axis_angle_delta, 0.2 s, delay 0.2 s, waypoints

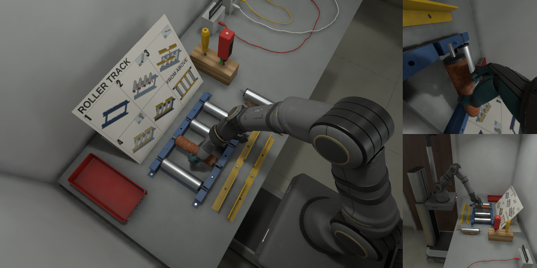R 490 2 63, 50 0 -86, 0 100 0, 32, tips 13 16 104, 19 60 105, 5 61 105. Base. Camera 356 176 813, 19 -30 -94, -84 -54 0

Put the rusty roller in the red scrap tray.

position: 0.0 0.0 2.4; gripper: 1.7; thumb: 0.2 2.6 -0.8; index: -0.1 -1.3 -0.4; middle: -0.1 -1.3 -0.5
